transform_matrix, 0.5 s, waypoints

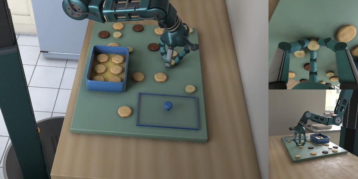R 445 -198 941, 0 0 -100, -99 13 1, 27, tips 0 -22 152, 20 11 153, -18 11 152. Base. Camera -48 -1098 1829, 26 65 -72, 94 -33 4
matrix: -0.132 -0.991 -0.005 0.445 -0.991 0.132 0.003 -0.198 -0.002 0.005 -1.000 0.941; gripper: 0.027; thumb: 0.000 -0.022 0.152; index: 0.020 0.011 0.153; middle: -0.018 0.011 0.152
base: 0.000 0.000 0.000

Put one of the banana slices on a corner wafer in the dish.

matrix: -0.132 -0.991 -0.015 0.414 -0.991 0.131 0.031 -0.188 -0.029 0.019 -0.999 0.973; gripper: 0.012; thumb: 0.000 -0.019 0.151; index: 0.015 0.009 0.151; middle: -0.014 0.008 0.150
